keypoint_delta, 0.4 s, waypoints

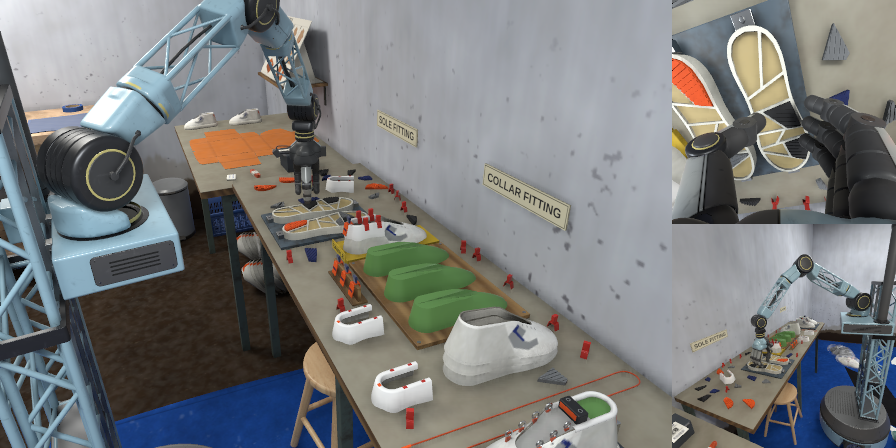R -112 637 1554, -1 100 0, -5 0 100, 49, tips 0 -37 176, 30 35 178, 0 35 178, -30 35 178. Base. Camera 717, -1 44 90, 100 3 0

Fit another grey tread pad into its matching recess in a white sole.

R407522569488500497515500505t500500500i500500500m500500500r500500500 B500500500
